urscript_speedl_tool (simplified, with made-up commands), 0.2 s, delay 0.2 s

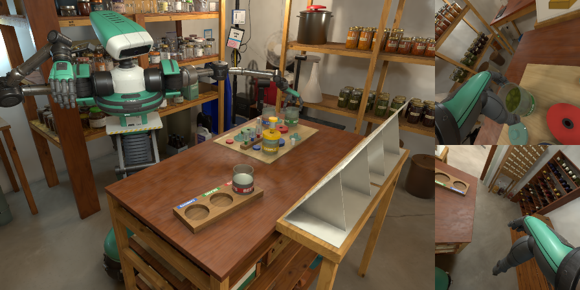R -527 327 1013, -1 100 0, 32 0 -95, 96, tips 15 -12 123, 21 106 124, 4 106 125, -13 107 122, -28 104 102. L 446 574 1624, 1 100 1, -99 1 -13, 77, tips 15 0 124, 24 -92 125, 6 -93 125, -10 -40 66, -22 -39 59. Base. Camera 686, 0 45 89, 100 0 0

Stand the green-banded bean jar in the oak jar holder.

right: speedl(in_tool([0.000, 0.000, 0.000, 0.00, 0.00, 0.00]), a=5)
right: rq_move(0)
right: set_thumb([0.000, 0.000, 0.000])
right: set_index([0.000, 0.000, 0.000])
right: set_middle([0.000, 0.000, 0.000])
right: set_ring([0.000, 0.000, 0.000])
right: set_little([0.000, 0.000, 0.000])
left: speedl(in_tool([0.000, 0.000, 0.000, 0.00, 0.00, 0.00]), a=5)
left: rq_move(106)
left: set_thumb([0.005, -0.116, -0.010])
left: set_index([-0.002, 0.076, -0.001])
left: set_middle([0.000, 0.068, -0.010])
left: set_ring([0.000, 0.000, -0.011])
left: set_little([0.004, 0.001, -0.010])
set_base([0.000, 0.000, 0.00])
